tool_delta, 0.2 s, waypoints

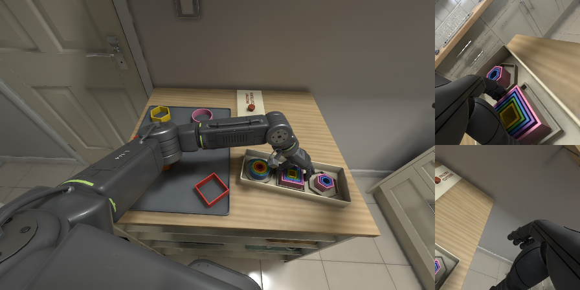R 409 208 223, 0 100 0, 32 0 95, 81, tips 13 -10 103, 18 89 104, 3 90 105, -11 90 102, -24 88 86. L 240 497 285, 0 100 2, -97 0 24, 70, tips 13 4 104, 20 -81 105, 5 -78 105, -8 -34 48, -18 -35 44. Base. Head 18 51. Camera 529, 0 77 63, 100 0 0

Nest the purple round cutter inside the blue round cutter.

R500500500500500500500 L500500500500500500508t500501500i500497500m500491500r500501503l500501503 B500500500
